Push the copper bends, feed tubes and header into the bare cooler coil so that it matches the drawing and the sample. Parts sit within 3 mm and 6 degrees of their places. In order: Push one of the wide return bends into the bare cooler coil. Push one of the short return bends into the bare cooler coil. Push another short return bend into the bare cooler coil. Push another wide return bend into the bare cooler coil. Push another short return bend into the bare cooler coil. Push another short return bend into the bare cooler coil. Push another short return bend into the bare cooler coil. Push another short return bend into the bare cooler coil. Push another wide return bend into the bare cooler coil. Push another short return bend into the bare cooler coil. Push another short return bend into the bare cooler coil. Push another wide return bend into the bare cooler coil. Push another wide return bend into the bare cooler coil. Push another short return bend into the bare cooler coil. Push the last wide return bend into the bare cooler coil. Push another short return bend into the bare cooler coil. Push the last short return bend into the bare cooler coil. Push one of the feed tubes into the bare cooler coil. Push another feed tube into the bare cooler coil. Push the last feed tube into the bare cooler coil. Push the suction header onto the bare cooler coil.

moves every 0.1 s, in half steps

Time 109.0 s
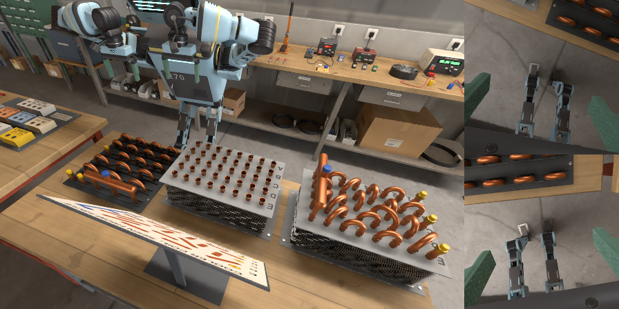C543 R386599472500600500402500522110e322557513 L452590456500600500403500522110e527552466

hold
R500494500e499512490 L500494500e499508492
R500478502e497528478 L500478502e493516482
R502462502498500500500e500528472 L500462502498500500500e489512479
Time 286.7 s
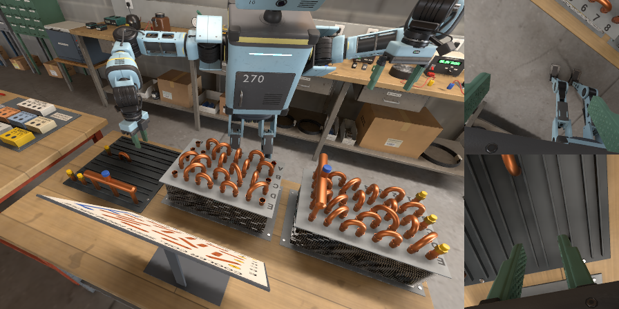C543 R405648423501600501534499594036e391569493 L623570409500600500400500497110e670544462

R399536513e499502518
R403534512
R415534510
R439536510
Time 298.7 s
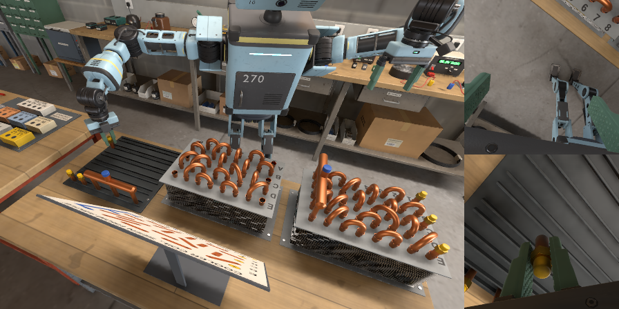C543 R374652428500600500577500564019e391568497 L623570409500600501400500497110e670544462

R585448456
R587448456
R587446456
R587448456
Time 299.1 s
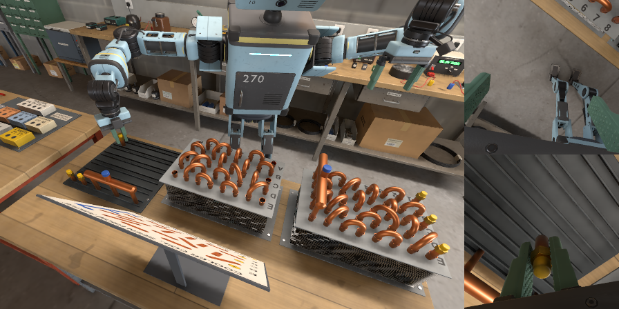C543 R393641419499600500577501564019e391569494 L623570409500600500400500497110e670544462

R585448456
R585448456
R585448456
R587448456
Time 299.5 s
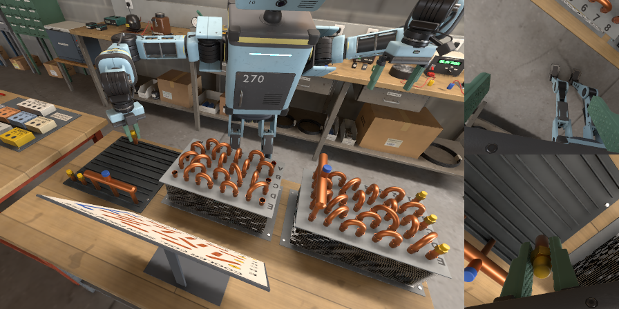C543 R409631410500600500577501564019e392572483 L623570409500600500400500497110e670544462

R587448456
R587448456e521504423
R587452456
R589456454
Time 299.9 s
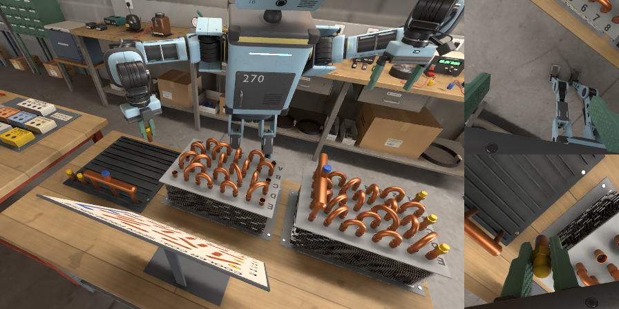C543 R430618399500600500577501564019e397573467 L623570409500600500400500497110e670543462

R591464454
R595468452
R596474450
R596482450e558494418
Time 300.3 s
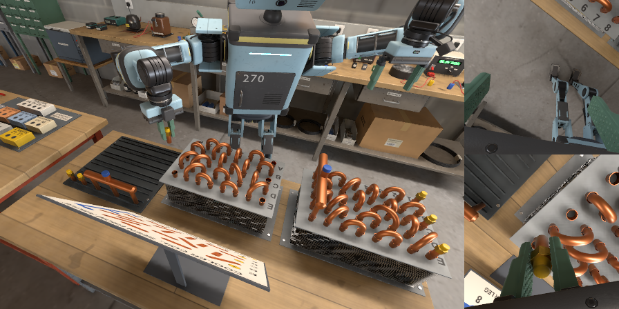C543 R450611388500600500577500564019e406574448 L623570409500600500400500497110e670543462

R598488450e563492422
R598494450e569496426
R598498450
R598502450e576486437
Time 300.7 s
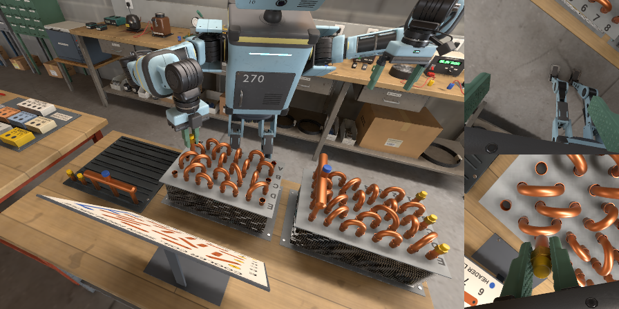C543 R471610377500600500577500564019e421573432 L623570409500600500400500497110e670543462

R600500451e580476441
R598498450e586480446
R598500450
R598498450
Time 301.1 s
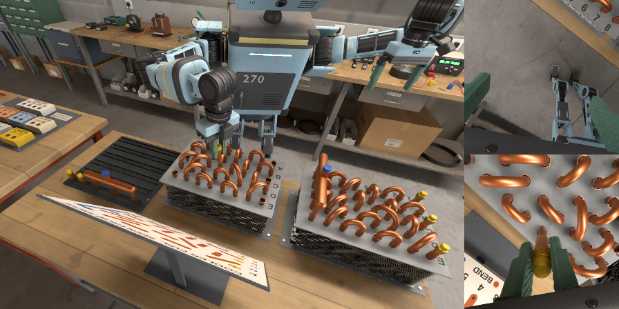C543 R493610366500600500577500564019e440569420 L623570409500600500400500497110e670544462

R598500450
R598504450
R598510450
R587530456
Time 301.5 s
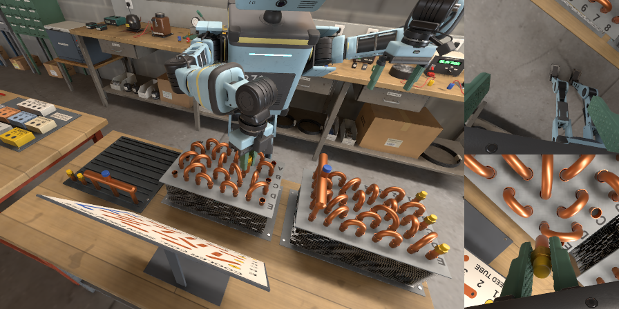C543 R514611355500600500577500564019e465568413 L623570409500600500400500497110e670544462

R575554461
R550574473
R527578484
R509564493
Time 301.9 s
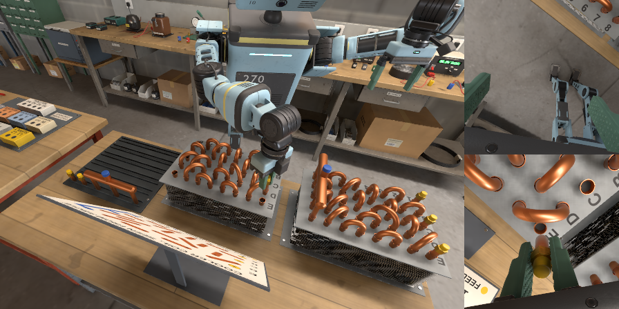C543 R526624349500600500577500564019e483573413 L624570409500600500400500497110e670544462

R500544498
R498522500
hold
R500500500
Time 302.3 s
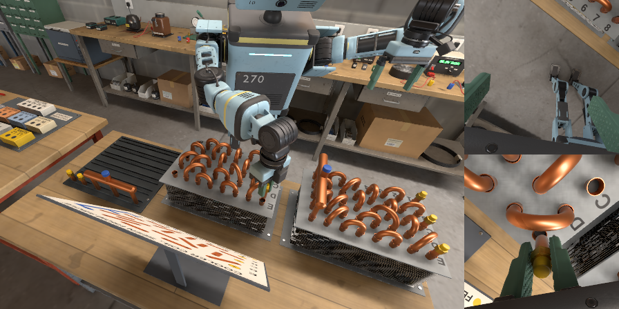C543 R526630349500600499577500564019e483576413 L623570409500600500400500497110e670544462

R500500500502500500500
hold
hold
R498508498
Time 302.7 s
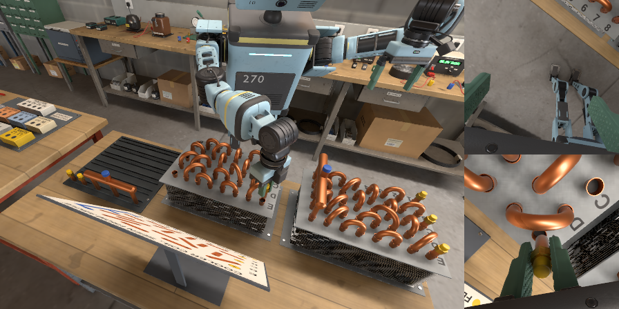C543 R526630349500600500577500564019e484576413 L623570409500600500400500497110e670544462

R496516496
R498516496
R500512498
R500514500
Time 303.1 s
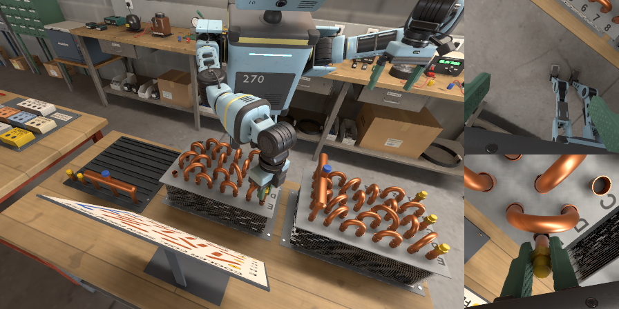C543 R526633348500600500577500564019e485577413 L623570409500600500400500497110e670544462

R500516500
R500516500
R502518500
R502514498
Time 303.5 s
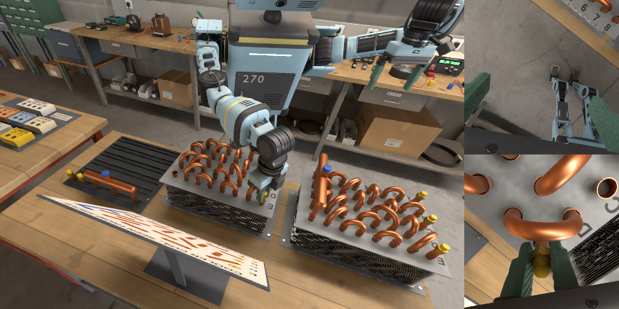C543 R525637349500600500577500564019e485579414 L623570409500600500400500497110e670544462

hold
hold
hold
R500504498500500498510
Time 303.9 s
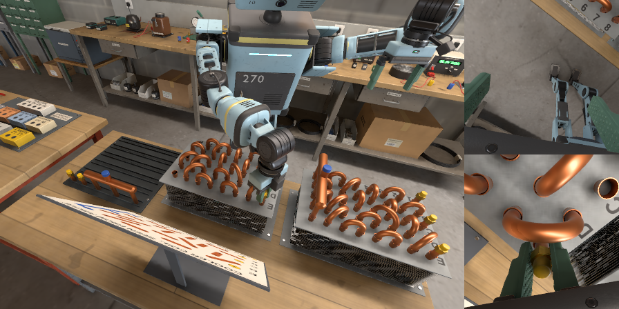C543 R525637349499600500577500564019e486579414 L623570409500600500400500497110e670544462

R502504498500500498509
hold
R500498500
R498496500
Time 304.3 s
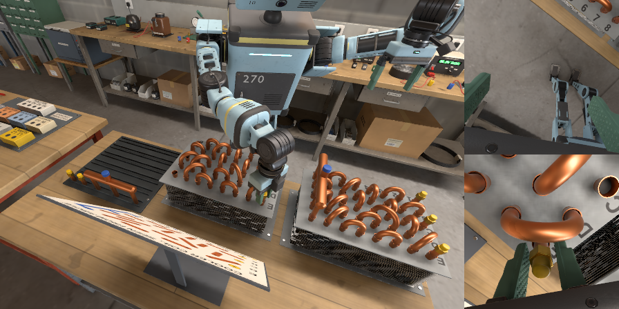C543 R526638348500600501577499564028e486579414 L623570409500600500400500497110e670544462

R498480500
R500462500
R500446500
R496438504500500500512
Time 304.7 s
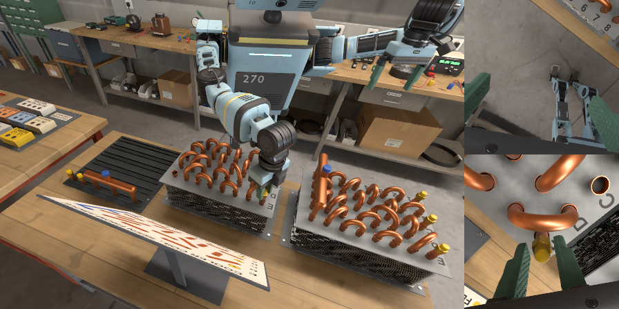C543 R525632348500600500577499564028e484576413 L623570409500600500400500497110e670544462

R473430508
R445430512498504500500
R419448519498508500500
R400474523498512500500
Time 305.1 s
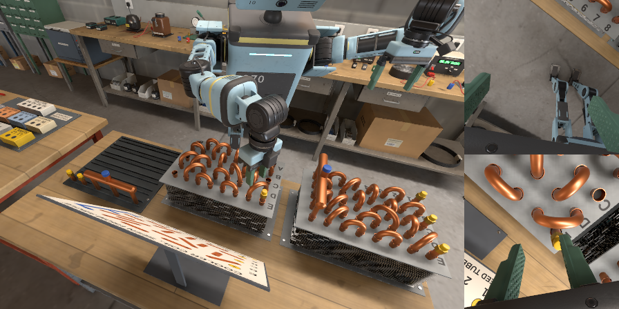C543 R515617351500600499579501562040e469570413 L623570409500600500400500497110e670544462

R392492525498518500500
R390500527498520500500
R392506527498522498500
R392510527496522498500
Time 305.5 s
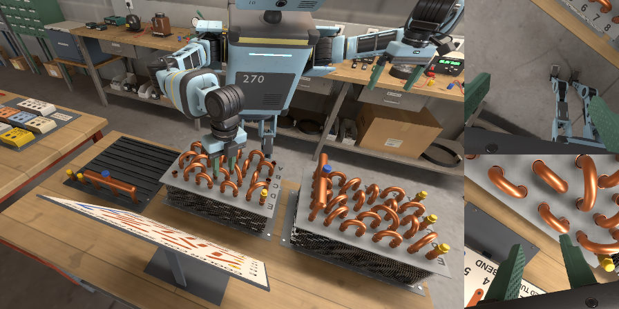C543 R494616356500600496585502552040e444572418 L623570409500600500400500497110e670544462

R392512525496522500500
R392514525496522500500
R392518525498522500500
R392520525498522500500
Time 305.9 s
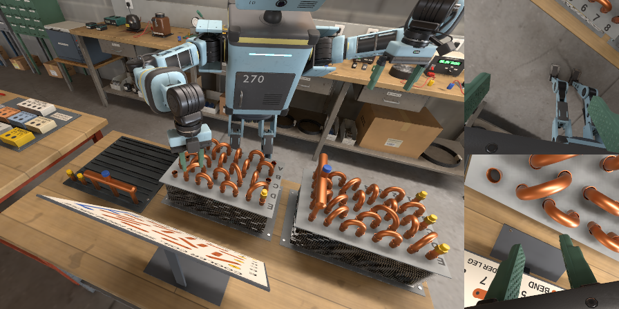C543 R468619363500600493594503535040e425574429 L623570409500600500400500497110e670544462

R394522525496522500500
R394524525496522500500
R394524525496522500500
R394526525496522498500
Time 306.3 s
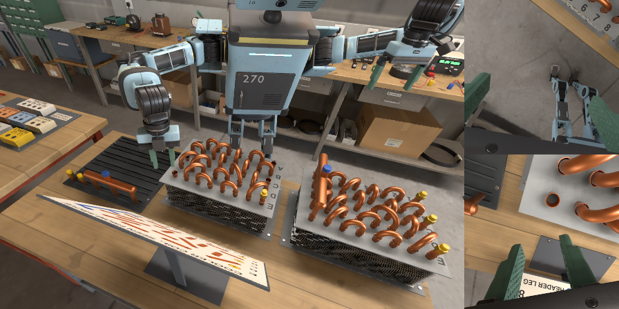C543 R445624368499599490598503518040e411576442 L623570409500600500400500497110e670544462

R392526525496522498500
R392524525496522500500
R394524525494522500500
R394524525494522500500e468492556
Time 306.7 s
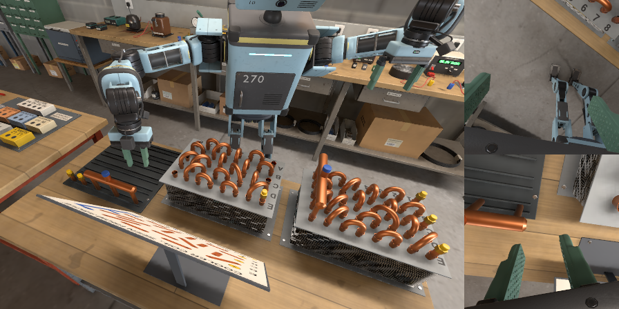C543 R422629374498599486600502502040e402577455 L623570409500600500400500497110e670544462

R394524527496522500500
R394522525496522500500
R394526525496522500500
R394524525496522500500
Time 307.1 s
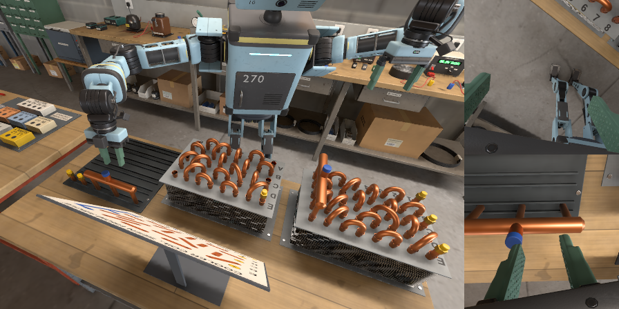C543 R398635380496599484599502485040e397576465 L623570409500600500400500497110e670544462

R394526527496522500500
R392526527494522500500
R392524525496520500500
R394524525496516500500
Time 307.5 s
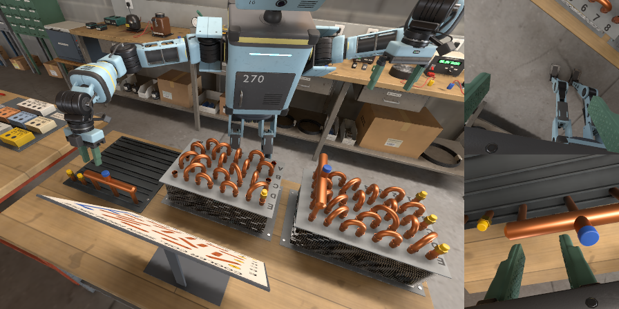C543 R375640386494598482595500469040e396577470 L623570409500600500400500497110e670544462

R398532523498510500500
R404544524498506502500
R431560517
R455568513
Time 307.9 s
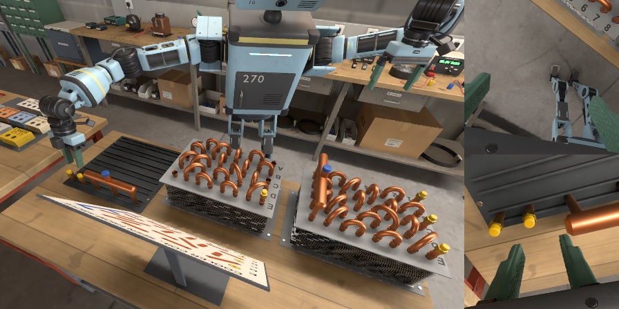C543 R357647390493598480593500464040e397581467 L623570409500600500400500497110e670544462

R480560505
R494544500
R500524500
hold
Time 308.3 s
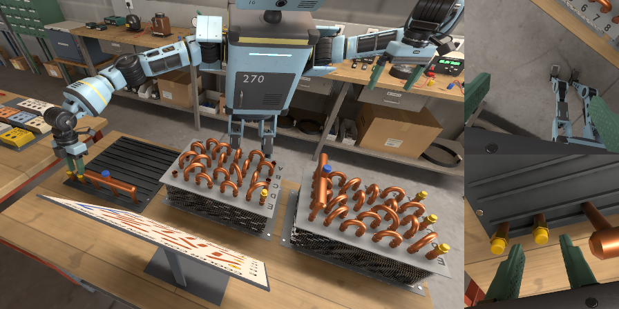C543 R353659391493598480594500465040e400585463 L623570409500600500400500497110e670544462

hold
hold
R500514498
R500530498
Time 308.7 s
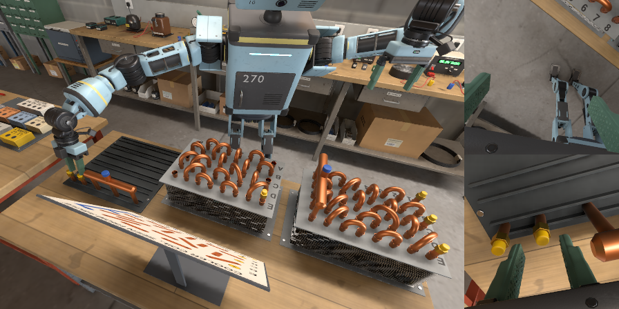C543 R353659392492598480593500465040e400586463 L623570409500600500400500497110e670544462

R502542496500498500500
R502544498500496500500
R502540498
R500530498
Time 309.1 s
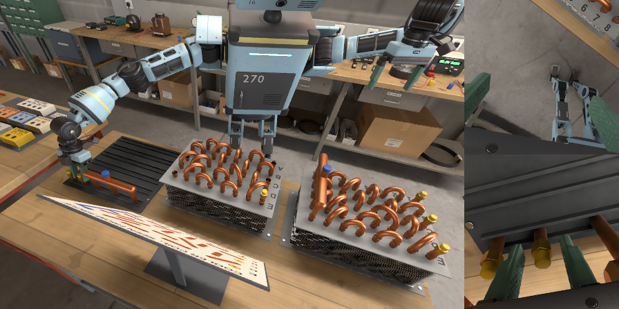C543 R353669391493598480594500466040e403591458 L623570409500600500400500497110e670544462

R500516498
hold
hold
R500500500500500500460
hold
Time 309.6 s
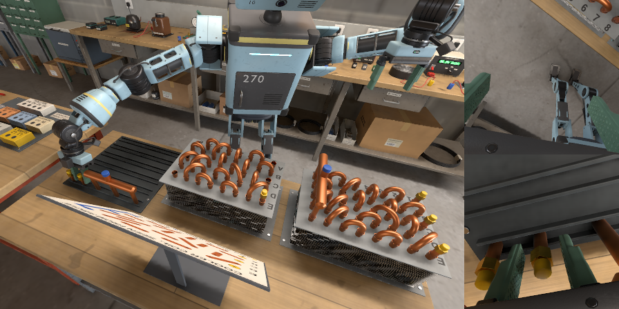C543 R353671391493598480594500466040e404593457 L623570409500600500400500497110e670544462

hold
hold
hold
hold
R500496500
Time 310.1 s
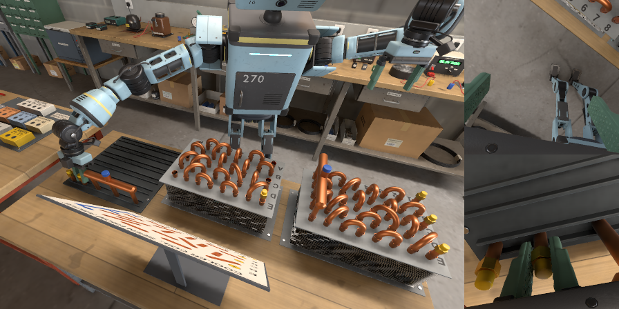C543 R353671391493598480594500466019e404593457 L623570409500600500400500497110e670544462

R500480500
R500456500
R506426500
R512406499
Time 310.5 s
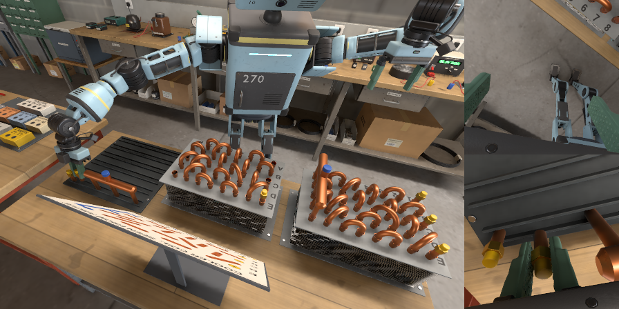C543 R353662391493598480594500466019e400587462 L623570409500600500400500497110e670544462

R522396497
R534398496
R550404495
R565412492
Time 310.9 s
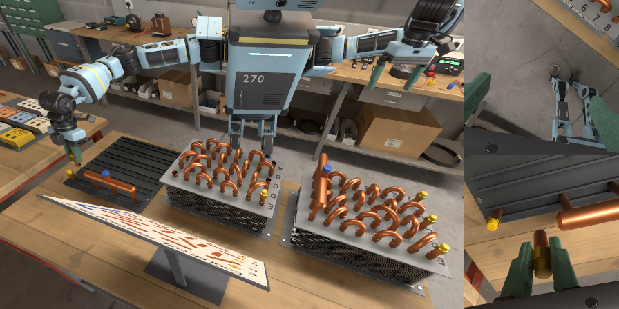C543 R361640390493598480594500466019e396578471 L623570409500600501400500497110e670544462

R579426491
R589438488e495478512
R597446488
R601452489
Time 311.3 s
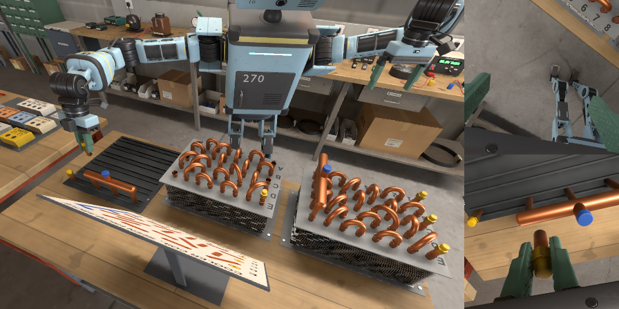C543 R379626388492598480594500466019e394573475 L623570409500600500400500497110e670543462

R603462489502500498500
R603464487
R607472487
R609478485
